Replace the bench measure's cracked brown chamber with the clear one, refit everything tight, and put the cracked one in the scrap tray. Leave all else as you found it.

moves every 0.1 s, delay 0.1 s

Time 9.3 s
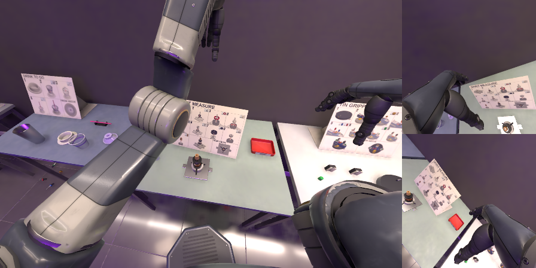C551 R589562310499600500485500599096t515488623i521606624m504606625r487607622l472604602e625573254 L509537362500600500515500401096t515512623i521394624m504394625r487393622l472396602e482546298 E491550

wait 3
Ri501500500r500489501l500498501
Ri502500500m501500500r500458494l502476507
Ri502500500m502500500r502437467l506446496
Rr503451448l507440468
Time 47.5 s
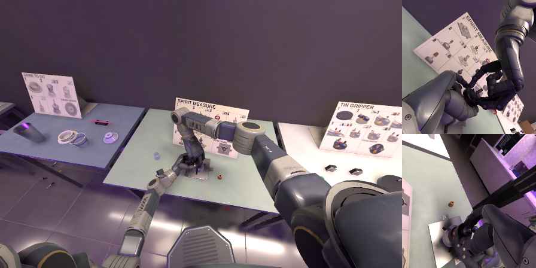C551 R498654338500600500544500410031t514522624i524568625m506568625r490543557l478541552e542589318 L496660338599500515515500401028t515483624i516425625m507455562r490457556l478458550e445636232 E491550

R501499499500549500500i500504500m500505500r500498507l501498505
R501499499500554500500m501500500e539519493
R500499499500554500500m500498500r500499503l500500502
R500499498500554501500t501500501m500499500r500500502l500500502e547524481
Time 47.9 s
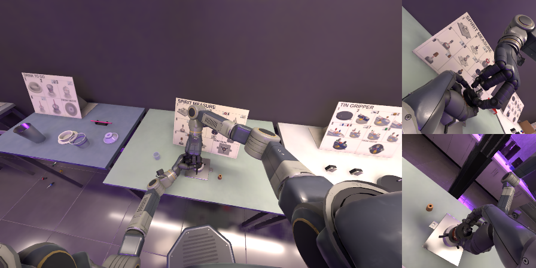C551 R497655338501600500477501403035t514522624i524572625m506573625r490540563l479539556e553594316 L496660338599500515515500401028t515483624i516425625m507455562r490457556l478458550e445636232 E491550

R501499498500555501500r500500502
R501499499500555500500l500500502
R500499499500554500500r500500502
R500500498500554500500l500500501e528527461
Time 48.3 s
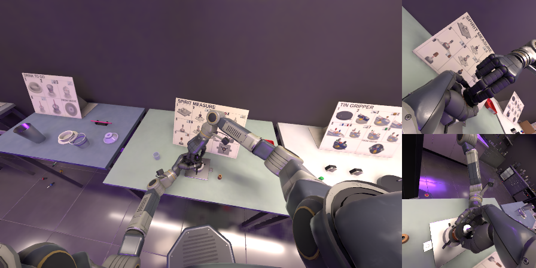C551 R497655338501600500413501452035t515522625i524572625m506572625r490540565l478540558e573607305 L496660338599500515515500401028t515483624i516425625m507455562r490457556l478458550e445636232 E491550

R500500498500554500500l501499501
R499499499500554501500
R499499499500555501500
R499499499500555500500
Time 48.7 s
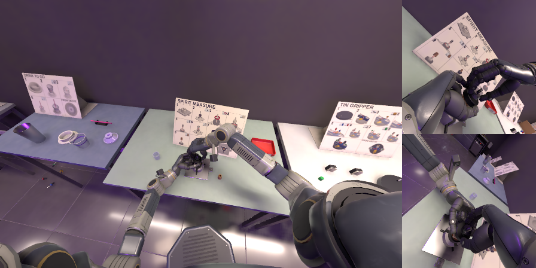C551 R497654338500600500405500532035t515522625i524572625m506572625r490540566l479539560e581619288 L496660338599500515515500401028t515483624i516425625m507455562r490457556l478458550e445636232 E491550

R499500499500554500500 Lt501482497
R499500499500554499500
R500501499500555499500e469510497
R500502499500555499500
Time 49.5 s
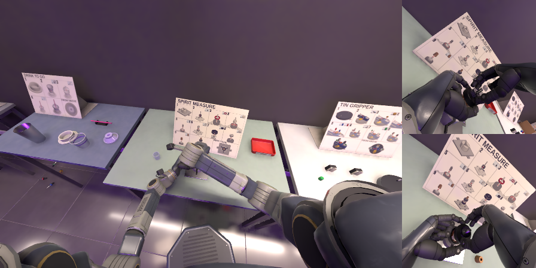C551 R498654339498600500541501591035t515522625i524572625m506572625r490540566l479539560e558628282 L496660338599500515515500401028t515483624i516426625m507455562r490457556l478458550e445636233 E491550

R499499497499531499500
R500499497499517499500
hold
R501500499
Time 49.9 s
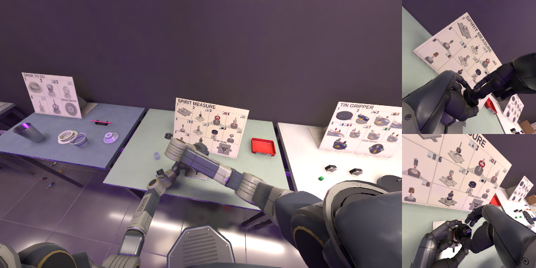C551 R498654338500600500573500569035t515522625i524572625m506572625r490540566l479539560e547625289 L496660338599500515515500401028t515483624i516426625m507455562r490457556l478458550e445636232 E491550

hold
R500500499500500500500t500505500i500496500m500496500
Rt500506500i500495500m500495500
Rt500506500i500495500m500495500
Rt500501500i500495500m500495500
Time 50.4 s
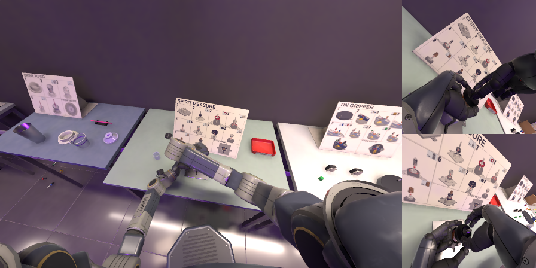C551 R498654338500600500573500569029t515525625i524569625m506569625r490540566l479539560e546625289 L496660338599500515515500401028t515483624i516425625m507455562r490457556l478458550e445636232 E491550

Ri500495500m500495500
Ri500495500m500495500
Ri500495500m501500500
Rt500504499i500499500m500499500
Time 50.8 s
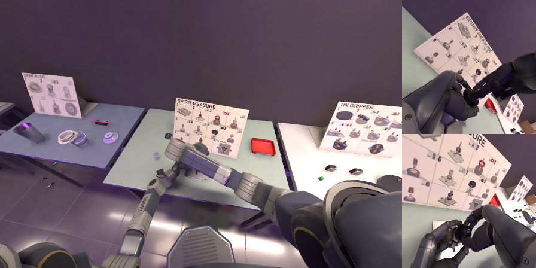C551 R498654338500600500573500569023t515525625i524563626m506564626r490540566l479539560e546625289 L496660338599500515515500401028t515483624i516426625m507455562r490457556l478458550e445636232 E491550

R500500499500498500500t500510498i499498499m500496499r500500498l500500499
R500500499500488500500t501515496i499495498m499493497r500500497l500500497
R500500499500476500500i499494498l501500497e520505493
R501500499500462500500r500500497
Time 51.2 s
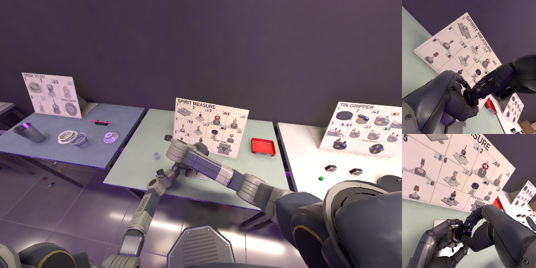C551 R498654338500600500563500578020t516527624i524563625m506563625r490540564l479539557e548625288 L496660338599500515515500401028t515483624i516425625m507455562r490457556l478458550e445636232 E491550

R501500499500451500500t500513497i499494498r500500497l501501497
R501499499500447500500t500514496i499493498m500494498e536511470
R501499499500445500500t499516496m500493498r500500497l500500498
R500499499501445500500t499518495i498491497m500492497r500500497l500500498e530501481
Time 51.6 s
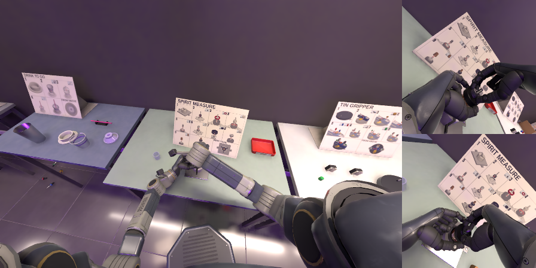C551 R497654338501600499495501600020t516528624i524563625m506563625r491540561l480540554e562629279 L496660338599500515515500401028t515483624i516425625m507455562r490457556l478458550e445636233 E491550

R500499499501445501500l500500498
R501500499500445501500r499501498l500501498
R501500499500446500500
R501500499500446500500
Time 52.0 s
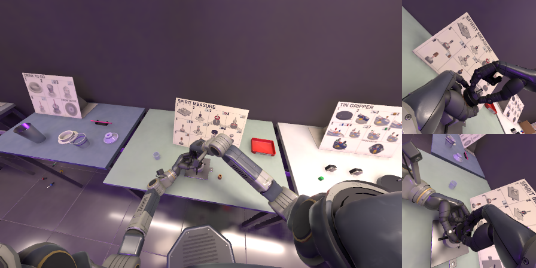C551 R497654338501600500416501555020t516528624i524563625m506563625r490540558l479540552e578624280 L496660338599500515515500401028t515483624i516425625m507455562r490457556l478458550e445636233 E491550

R501500500499445500500r500501499l500501499
R501500500499445500500
R501499500499445500500
R500499500499445500500r500501499
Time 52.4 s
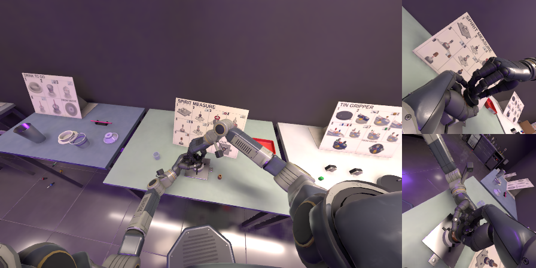C551 R497654338501600501401501485020t516528624i524563625m506563625r490541557l478541551e581614294 L496660338599500515515500401028t515483624i516425625m507455562r490457556l478458550e445636232 E491550

R500499500499445500500
R500499500499445500500e460468537
R500499500500445500500
R500499500500445500500
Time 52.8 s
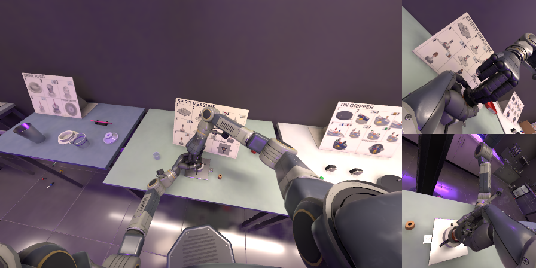C551 R497654338500600500445500417020t516528624i524563625m506563625r490542556l478541551e568602310 L496660338599500515515500401028t515483624i516425625m507455562r490457556l478458550e445636232 E491550

R499499499500445499500
R499499499500445499500e452475512
R499499499500447499500
R499499499500456499500
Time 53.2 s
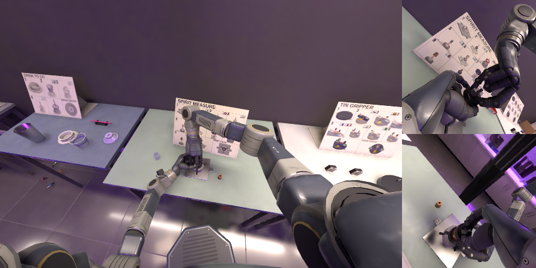C551 R498654338499600500524500403020t516528624i524563625m506563625r490542556l478541551e548591318 L496660338599500515515500401028t515483624i516425625m507455562r490457556l478458550e445636232 E491550

R499499499500468499500
R500499499500483499500
hold
hold
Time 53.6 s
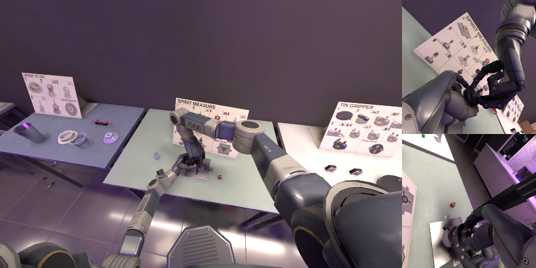C551 R498654338499600499560500420020t516528624i524563625m506563625r490542556l478541551e540588319 L496660338599500515515500401028t515483624i516425625m507455562r490457556l478458550e445636232 E491550

Rt499513496i499493498m500493497r500501500
R499499499501499500500t500504499i500498499m500498499
R499499499501500500500t500499500i500501500m500501500r500499500
R500499499500503500500t500498500i500502500m500502500r500499500
R500499499500512500500t500497500i500503500m500503500
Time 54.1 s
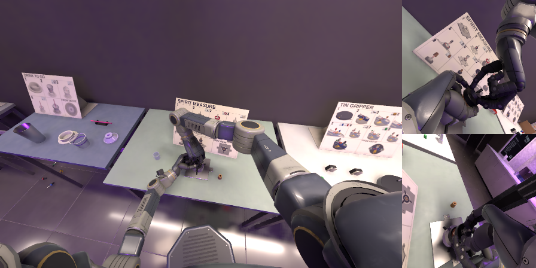C551 R497654338499600500560500420022t516527624i524564625m506564625r490542556l478541551e540588319 L496660338599500515515500401028t515483624i516425625m507455562r490457556l478458550e445636232 E491550

R500499499500524499500t500496500i500504500m500504500
R500499499500538500500t500496500i500506500m500506500r500500503l500500503e518506500
R500500499500549500500r500499504l500499503
R501500499500554500500r500499507l501498506
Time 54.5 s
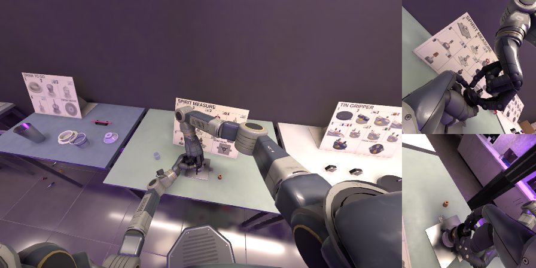C551 R497654338500600500519500402032t515522624i524570625m506570625r490541558l478541552e549591318 L496660338599500514514500401028t515483624i516425625m507455562r490457556l478458550e445636232 E491550

R501499499500555501500l500499503e546522488
R501499499500554501500r500500504l500500503
R500499498500554501500m501500500l500500502
R500499498500555500500r500500502e542528468
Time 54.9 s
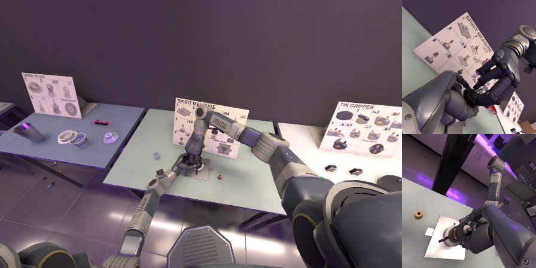C551 R497654338500600500449500414035t515522624i524571625m506572625r490540564l478540557e564599313 L496660338599500515515500401028t515483624i516425625m507455562r490457556l478458550e445636232 E491550

R500499499500555500500l500500501
R500499499500554500500l500500501
R500500498500554500500e520526460
R500500498500555500500
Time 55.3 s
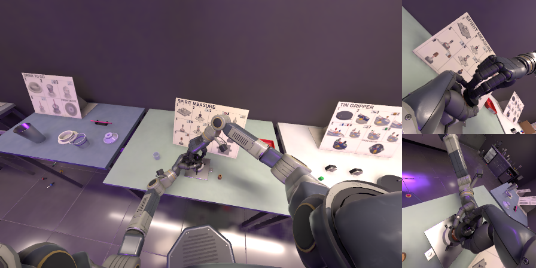C551 R497654338501600500402501481035t515522624i524571625m507572625r490540566l478540559e579612297 L496660338599500515515500401028t515483624i516425625m507455562r490457556l478458550e445636232 E491550

R499499498500555501500
R499499499500554501500
R499499499500554500500
R499500499500555499500
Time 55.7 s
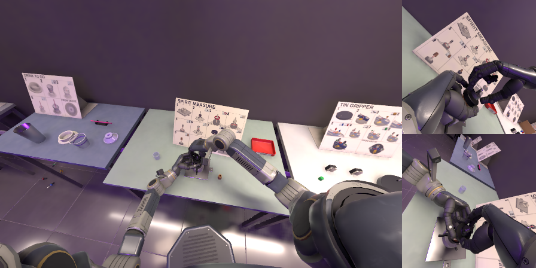C551 R497654338499600499420500560035t515522624i524571625m507572625r490540566l478540559e579624280 L496660338599500515515500401028t515483624i516425625m507455562r490457556l478458550e445636232 E491550

R500501499500555498500e467511497
R500502499500555498500
R500501499500555499500e467496526
R500501499500555499500
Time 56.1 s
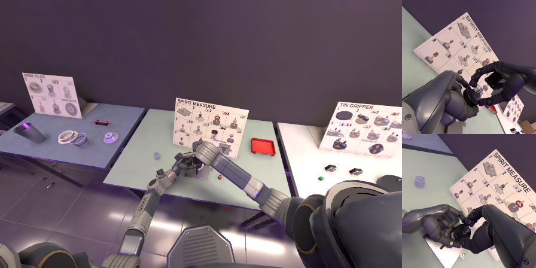C551 R497654339499600500490500600035t515522624i524571625m507572625r490540566l478540559e565630277 L496660338599500515515500401028t515483624i516425625m507455562r490457556l478458550e445636233 E491550

R500500499499553499500
R500500498499543499500
R500500497499531499500
R500499497499517499500
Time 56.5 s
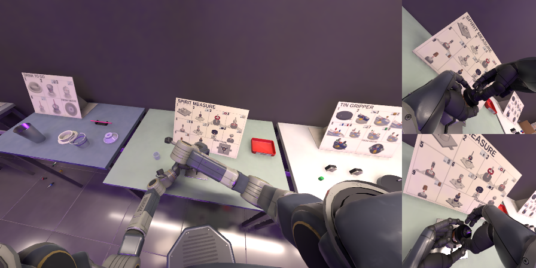C551 R498654339499600500562500579035t515522624i524571625m507572625r490540566l478540559e550626287 L496660338599500515515500401028t515483624i516426625m507455562r490457556l478458550e445636232 E491550

R500499498
hold
hold
Rt500504500i500496500m500496500
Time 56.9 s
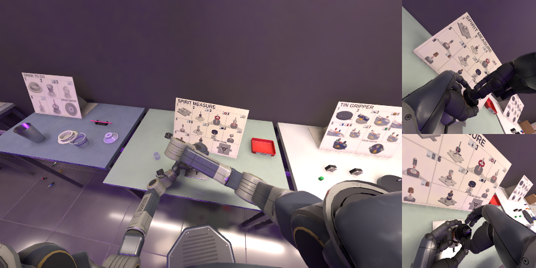C551 R497654338500600500573501569035t515522624i524571625m507572625r490540566l478540559e546624289 L496660338599500515515500401028t515483624i516425625m507455562r490457556l478458550e445636232 E491550

R500500500500499500500t500505500m500495500
Rt500505500i500495500m500495500
Rt499504500i500495500m500495500
Rt499499500i500495500m500495500 Lt502482497i501517497
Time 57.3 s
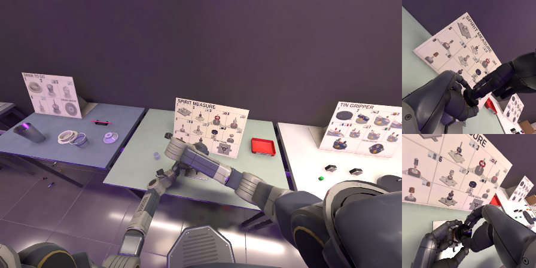C551 R497654338500600500572501569025t515526625i524566625m507566625r490540566l478540559e546624289 L496660338599500515515500401028t515483624i516425625m507455562r490457556l478458550e445636232 E491550

R501499499i500495500m500495500
Ri500495500m499500500
R500500498500499500500t500504499i499499500m499498499
R500500498501489500500t501512498i499498499m500495498r500500498l501500499e510501499
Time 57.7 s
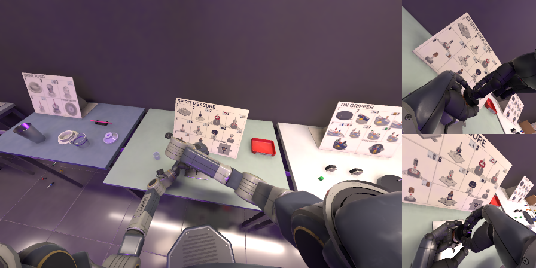C551 R498654339500600500572501569024t515524625i524562626m506564626r490540566l478540559e546624289 L496660338599500515515501401028t516483624i515425626m507455562r490457556l478458550e445636232 E491550

R500499498501476500500t501515497i499495498m500493497r500500497l501500497
R501500499500462500500t500513497
R501500499500451500500i499493498m500493497r500500497l500500498
R501499499500446500500t498513497m500493498r499500497l500500498e538510472
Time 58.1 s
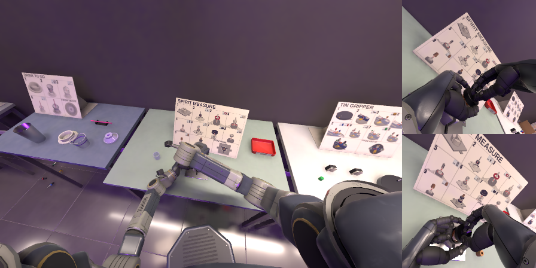C551 R497654338500600499535501594020t517527624i524562625m506563625r491540563l479540556e555627286 L496660338599500515515501401028t516483624i515425626m507455562r490457556l478458550e445636232 E491550

R501499499501445500500t498515496i499492498m500492498l500500498
R501499499501445500500t498516495m499491497r500500497l500501498e532500482
R500499499501445500500t498517495i498491497l500501498 Lt500482496i502518496
R501500500500445500500m500490496r500501497l500501498
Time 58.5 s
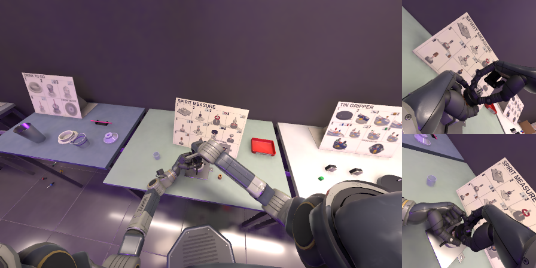C551 R497654338501600500454501589020t516528624i524562626m506563626r490540560l479540554e570629275 L496660338599500515515501401028t516483624i515425626m507455562r490457556l478458550e445636233 E491550

R501500500500445500500m500490496l500501498
R502500500500446500500
R502500500499446500500r500501499l500501499
R501500501499445500500
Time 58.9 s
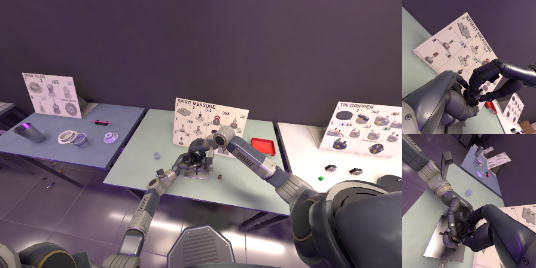C551 R497654338501600501404501526020t516528624i524561625m506563626r490541557l478542552e581620285 L496660338599500515515501401028t516483624i515425626m507455562r490457556l478458550e445636233 E491550

R501499501499445501500
R501499501499445501500t498517495r500501499
R500499501500445500500
R500499501500445500500e459468537
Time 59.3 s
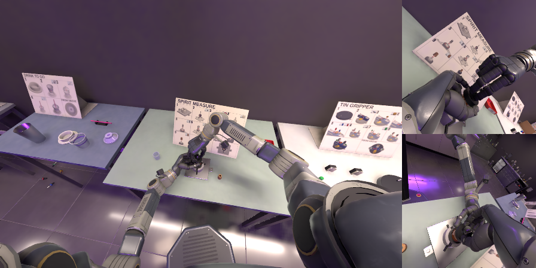C551 R497654338500600500416500446020t516528624i524562625m506563626r490542556l478542551e576607303 L496660338599500515515501401028t516482624i515425626m507455562r490457556l478458550e445636232 E491550

R499499500500445500500
R499499500500445500500 Lt499483497
R499499500500445499500
R499499500500445499500e451476512
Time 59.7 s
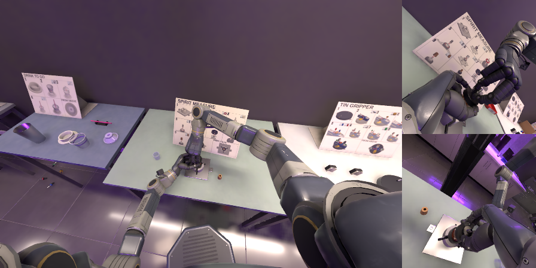C551 R498654338499600500483500401019t516528624i524561625m506563626r490543556l478542551e558596316 L496660338599500515515501401028t516483624i515425626m507455562r490457556l478458550e445636232 E491550

R499499499500447499500
R499499499500457499500t497516495
R499499499500469499500
R499499499500483500500
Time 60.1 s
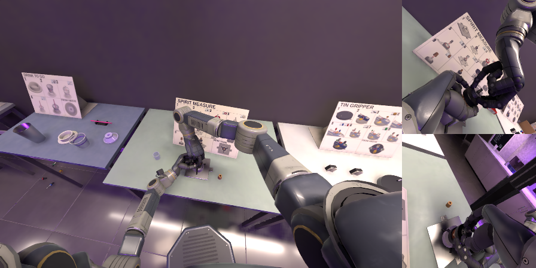C551 R498654338500600500551500414020t515527624i524561625m506563626r490543556l478542551e542588319 L496660338599500515515500401028t515483624i515425625m507455562r490457556l478458550e445636232 E491550

R499499499500494500500
hold
hold
Rt499509498i499496499m500495498
R499499498501499500500t501500500i500499500m500499500
